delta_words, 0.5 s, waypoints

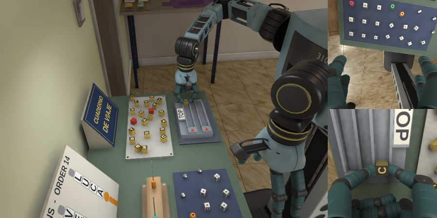R 73 583 818, 0 100 1, -100 0 -7, 15, tips 19 -16 131, 19 15 131, -19 -19 81, -19 12 105. L 191 413 285, 0 100 0, -21 0 98, 112, tips 19 66 131, 19 -66 131, -19 -66 131, -19 66 131. Base. Camera 1504, -2 62 79, 100 3 0

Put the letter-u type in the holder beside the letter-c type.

R right 0 open 12t500495500i500505499m500498504r500508490 L right 0 B500500500
